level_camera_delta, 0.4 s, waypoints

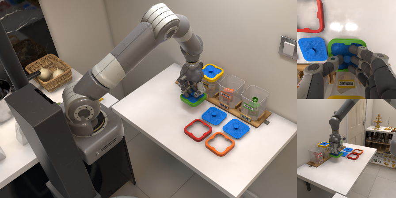R 101 1100 1224, 0 100 1, -65 0 76, 18, tips 0 -20 175, 30 14 177, 0 22 178, -30 16 176. Camera 1193, -8 67 74, 99 11 0

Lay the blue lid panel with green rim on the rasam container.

R511436496500501500485t500505498i500500500m500493498
